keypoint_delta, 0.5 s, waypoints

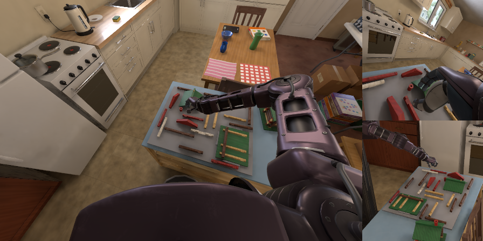R 43 579 419, -24 97 5, -22 -10 97, 26, tips 12 20 105, 20 58 105, 5 59 105, -9 34 55, -18 33 50. Base. Head -2 60. Camera 1585, 0 86 50, 100 0 0

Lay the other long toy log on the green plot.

R412515456519500483561511493t500500500m500500500r500500500l500500500 B500500500
